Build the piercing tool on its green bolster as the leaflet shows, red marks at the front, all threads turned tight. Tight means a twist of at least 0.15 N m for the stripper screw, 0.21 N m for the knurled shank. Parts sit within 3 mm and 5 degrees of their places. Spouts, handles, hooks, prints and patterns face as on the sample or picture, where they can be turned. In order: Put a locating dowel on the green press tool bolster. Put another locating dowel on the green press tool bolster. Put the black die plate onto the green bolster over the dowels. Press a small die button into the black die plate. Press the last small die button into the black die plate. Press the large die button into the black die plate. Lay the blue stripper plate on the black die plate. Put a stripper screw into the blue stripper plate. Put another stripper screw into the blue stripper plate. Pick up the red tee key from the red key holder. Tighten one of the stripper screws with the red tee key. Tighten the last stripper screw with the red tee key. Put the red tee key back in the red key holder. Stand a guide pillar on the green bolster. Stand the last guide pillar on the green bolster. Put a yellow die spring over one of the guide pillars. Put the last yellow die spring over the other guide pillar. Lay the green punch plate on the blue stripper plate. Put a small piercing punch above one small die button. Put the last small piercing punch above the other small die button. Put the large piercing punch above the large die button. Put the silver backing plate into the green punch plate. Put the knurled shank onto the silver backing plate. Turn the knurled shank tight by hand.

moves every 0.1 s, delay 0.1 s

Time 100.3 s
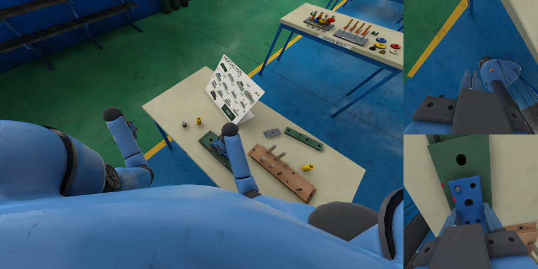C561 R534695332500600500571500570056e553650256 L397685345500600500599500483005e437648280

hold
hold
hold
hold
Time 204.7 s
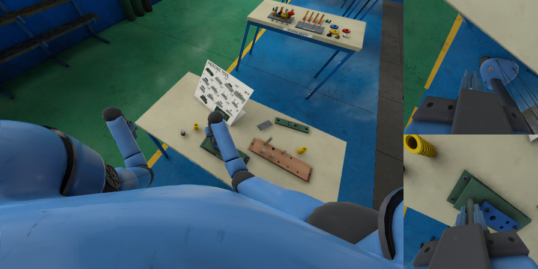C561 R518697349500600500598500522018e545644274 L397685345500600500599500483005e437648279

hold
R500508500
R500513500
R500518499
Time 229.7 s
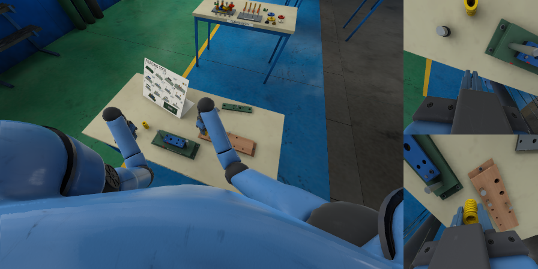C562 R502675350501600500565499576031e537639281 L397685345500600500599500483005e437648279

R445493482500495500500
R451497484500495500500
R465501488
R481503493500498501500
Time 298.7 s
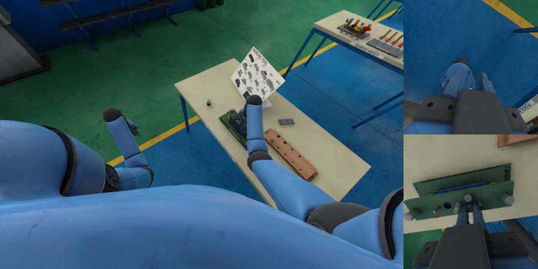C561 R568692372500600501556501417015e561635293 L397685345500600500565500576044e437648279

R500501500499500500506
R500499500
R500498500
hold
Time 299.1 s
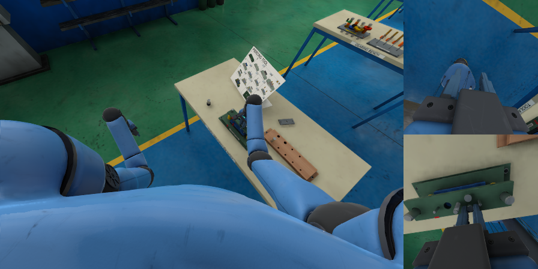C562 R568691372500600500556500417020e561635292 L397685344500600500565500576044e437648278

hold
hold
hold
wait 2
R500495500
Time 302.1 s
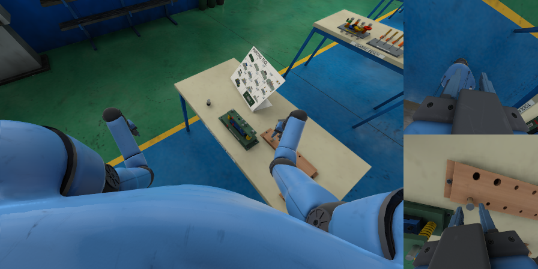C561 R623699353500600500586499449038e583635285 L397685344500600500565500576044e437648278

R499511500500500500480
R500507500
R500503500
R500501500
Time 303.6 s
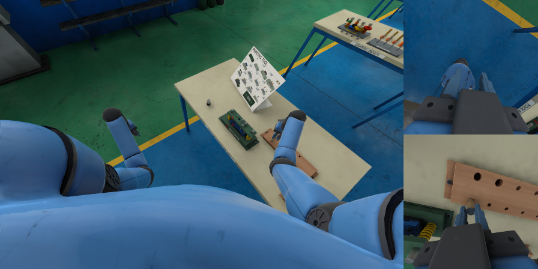C562 R623699353500600500586499449021e583635285 L397685344500600500565500576044e437648278

R476470512500490500500
R465468519500485500500
R458468523500482501500
R454470525500481501500
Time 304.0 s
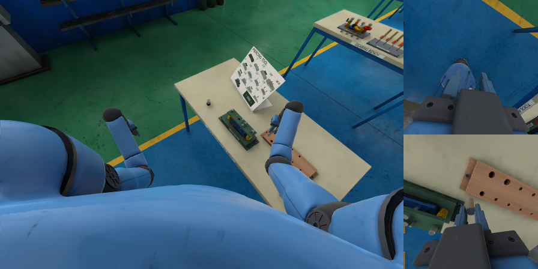C561 R611686360501600500594499465021e579635287 L397685345500600500565500576044e437648279

R453471525500480500500
R453472525500480500500
R453473525501480501500
R451475526501479501500
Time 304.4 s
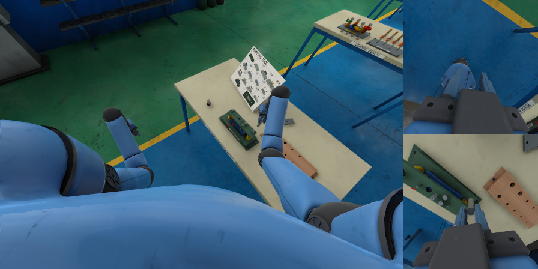C562 R590673371500600500600500495021e572632294 L397685344500600500565500576044e437648278

R451480526500479500500
R453490525500480500500
R458500522500482500500
R474508514500489500500
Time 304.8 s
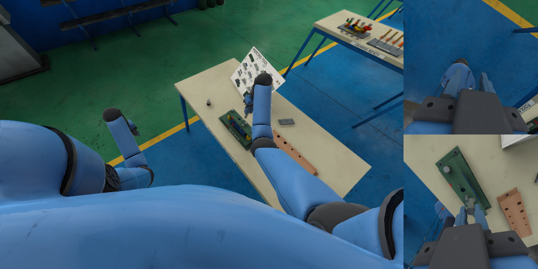C562 R569667382500600500597500525021e563626303 L397685344500600500565500576044e437648278

R490511506501496500500
R498508501501499501500
R500503499
R501500499
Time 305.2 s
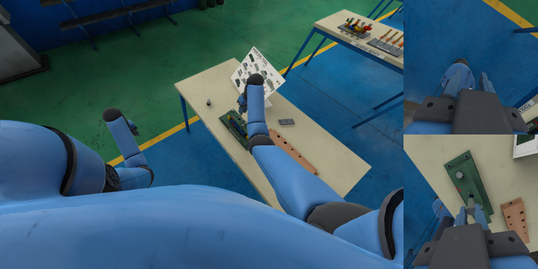C562 R564671384500600500595500533021e560624305 L397685344500600500565500576044e437648278

hold
hold
hold
hold
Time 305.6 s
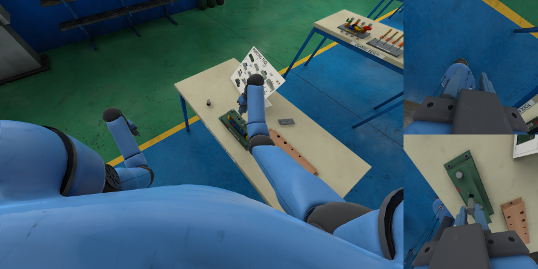C562 R564671384500600500595500532021e560624305 L397685344500600500565500576044e437648278

hold
hold
hold
R500504500
R501509500
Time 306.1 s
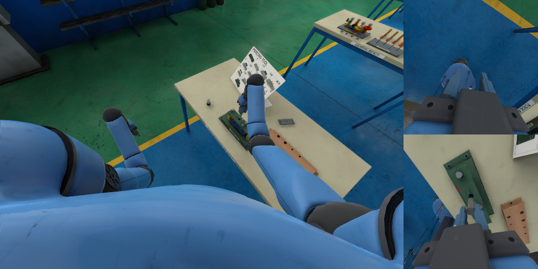C561 R564671384500600500595500532021e560624305 L397685344500600500565500576044e437648278

R502513500
R502515500
R501514500
R500512499
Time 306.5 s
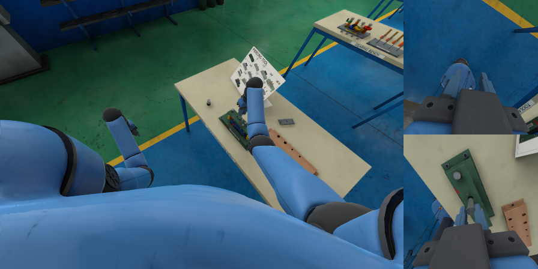C562 R565677385500600500595500532021e560624305 L397685344500600500565500576044e437648278

R500507499
hold
hold
hold
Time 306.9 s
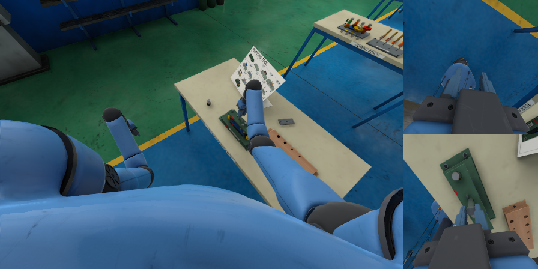C561 R565679385500600501595500532021e561624305 L397685345500600500565500576044e437648279

R500508500
R500515500
R500521499
R500525499
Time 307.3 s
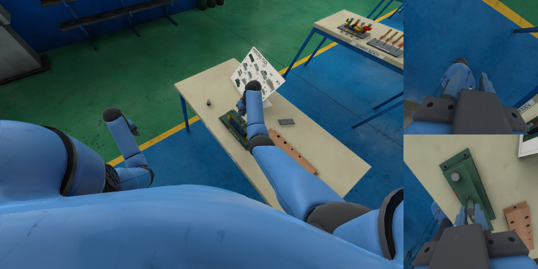C561 R565681385500600501595500532021e561624305 L397685345500600500565500576044e437648279

R500524499
R501521499
R501519499
R501516499
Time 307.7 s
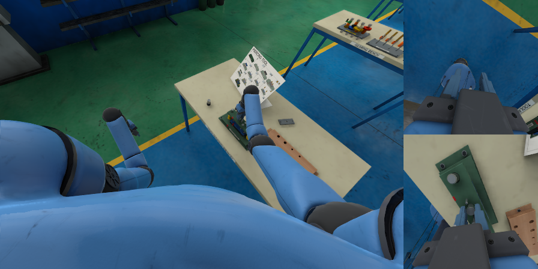C561 R565689385500600501595500532021e561624306 L397685345500600500565500576044e437648279

R501511499
hold
hold
R501503499499500500510
R501501499499500500509
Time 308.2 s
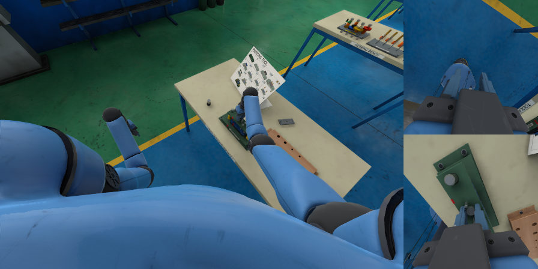C561 R565692386499600501595500532021e561623306 L398685345500600500565500576044e437648279

R501500499
R501498499
hold
hold
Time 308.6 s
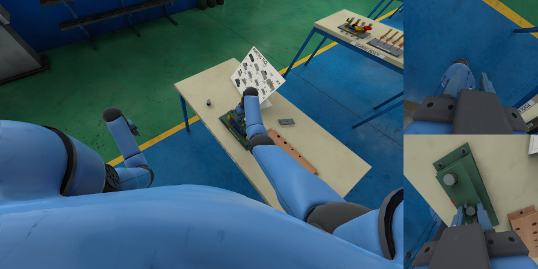C562 R565691385499600500595501532031e561624305 L397685344500600500565500576044e437648278

hold
hold
hold
hold
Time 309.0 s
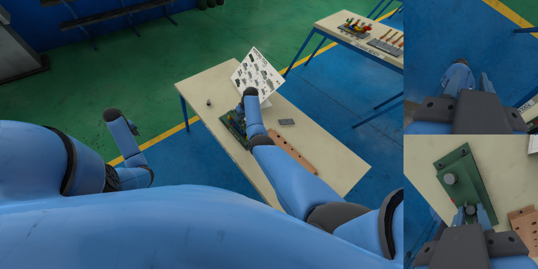C561 R565691385500600500595500532030e561624305 L397685344500600500565500576044e437648278

hold
R500492500
R501483498500499500500
R510474491500494500500
R521470483500488500500
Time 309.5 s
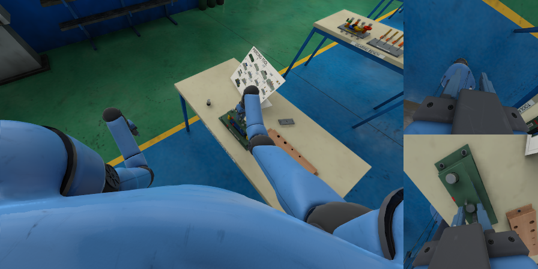C562 R565688385499600500594500533030e561624305 L397685344500600500565500576044e437648278

R533477474500481500500
R542489466500476499500
R547498462500473499500
R547503463499473500500
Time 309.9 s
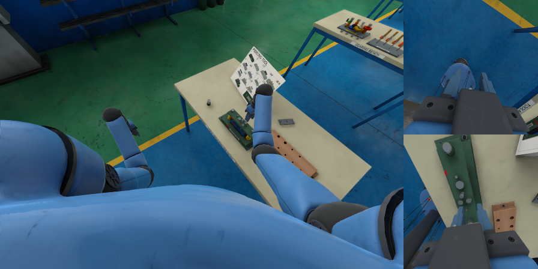C562 R579678374500600501582500557030e566632296 L397685344500600500565500576044e437648278

R547507463499473500500
R546510464499474500500
R546511464500474499500
R545511465500474499500
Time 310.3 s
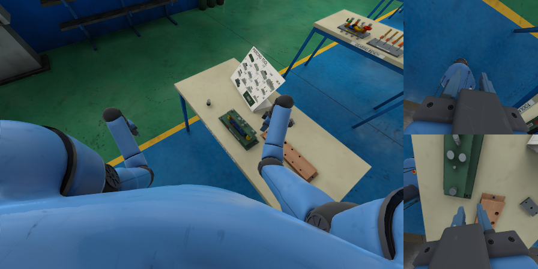C561 R599681358499600500553500585030e573638285 L397685344500600500565500576044e437648278

R542512467500475499500
R538511470500478499500
R527508478499484500500
R516505487499490500500
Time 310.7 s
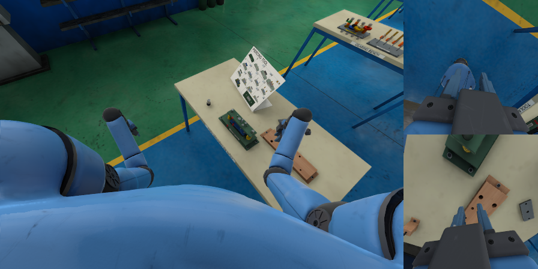C561 R618686344500600501519499598030e578641276 L397685345500600500565500576044e437648279

R507502494500495499500
hold
R500500500
hold
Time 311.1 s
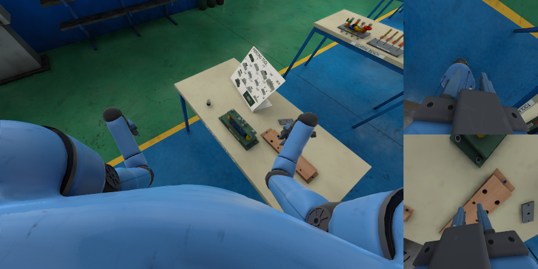C562 R622687340500600500509500600030e579642274 L397685344500600500565500576044e437648278

hold
B502500499
B505501498
B508502497
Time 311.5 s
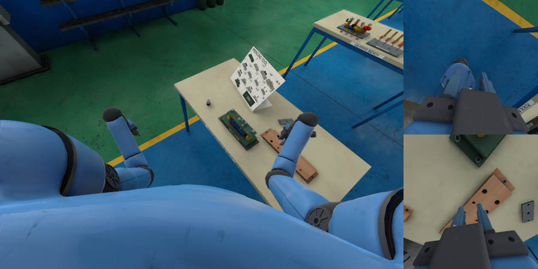C561 R622687341500600500510500600030e579642274 L397685345500600500565500576044e437648279

B512503496
B516504495
B519505494
B521505493
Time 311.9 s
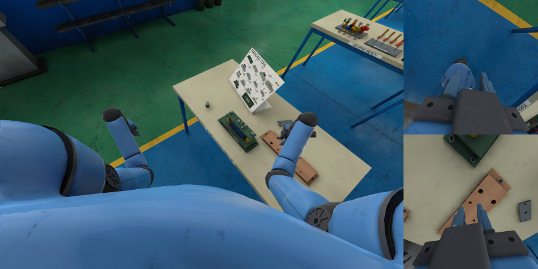C561 R622687341500600500510500600030e579642274 L397685345500600500565500576044e437648278

B524506492
B527507491
B529508490
B531508489
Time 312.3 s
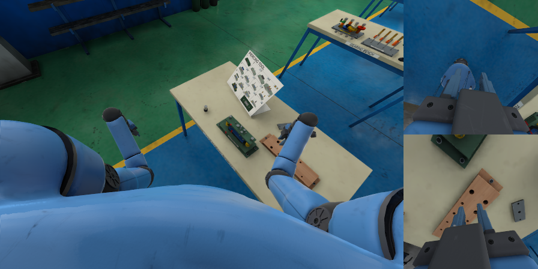C561 R622687341500600500510500600030e579642273 L397685345500600500565500576044e437648277

B533508489
B535508489
B536509488
B536509488
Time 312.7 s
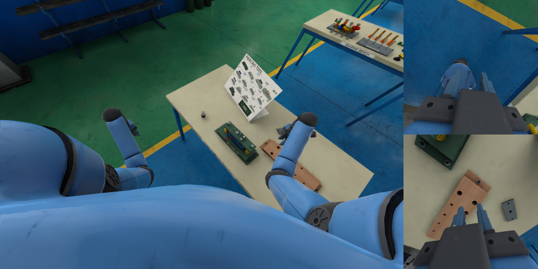C561 R622687340500600500510500600030e579642273 L397685345500600500565500576044e437648276

B537509488
B537509488
B537510487
B537509487
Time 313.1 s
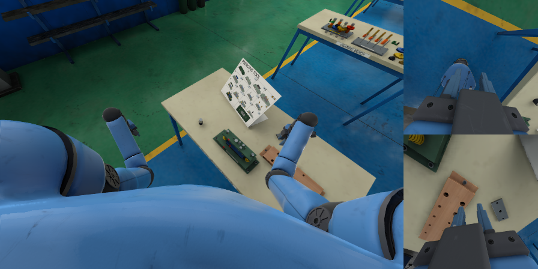C561 R622687340500600500510500600030e579642273 L397685344500600500565500576044e437648276

B536509488
B534509489
B533509489
B531507490
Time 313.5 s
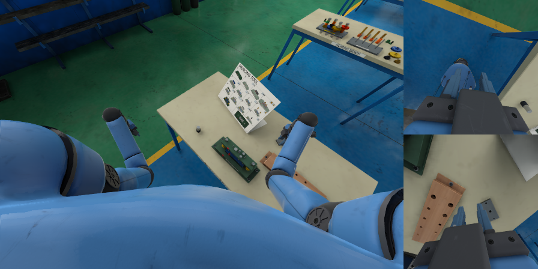C562 R622687340500600500510500600030e579642272 L397685344500600500565500576044e437648276

B529507490
B527507491
B524506492
B521505493
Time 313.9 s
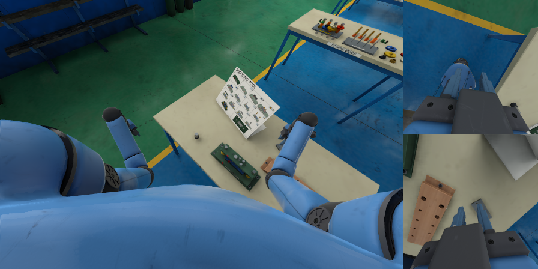C562 R622687340500600500510500600030e579642273 L397685344500600500565500576044e437648277

B518505494
B516504495
B512503496
B508502497
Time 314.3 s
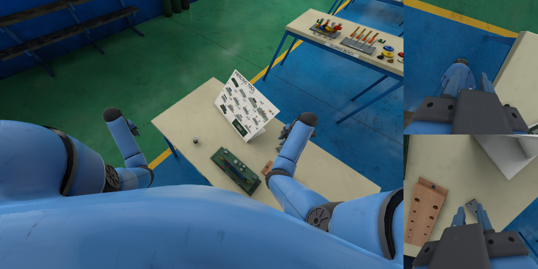C562 R622687340500600500510500600030e579642273 L397685344500600500565500576044e437648277

B505501498
hold
hold
hold
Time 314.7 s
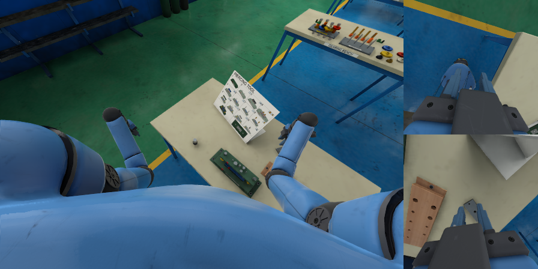C562 R622687340500600500510500600030e579642274 L397685344500600500565500576044e437648278

hold
hold
hold
R506506500500497500538
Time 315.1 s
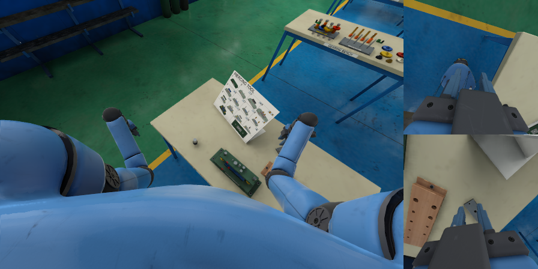C561 R622687340500600500510500600030e579642274 L397685345500600500565500576044e437648278

R513513499500494500500
R524524499500489500500
R533534499500483500500
R537538499500481500500
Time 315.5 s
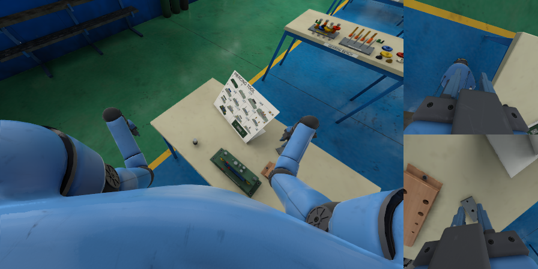C561 R630695340500600500497500600032e582640275 L397685345500600500565500576044e437648278

R536536500500482500500
R527527500500486500500
R517517500500491499500
R508507500501496499500
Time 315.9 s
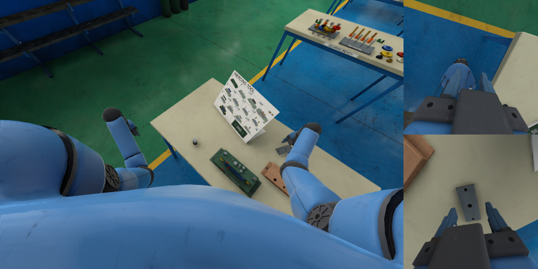C562 R643709340499600499473500596068e591634281 L397685344500600500565500576044e437648278

hold
hold
hold
R500500500
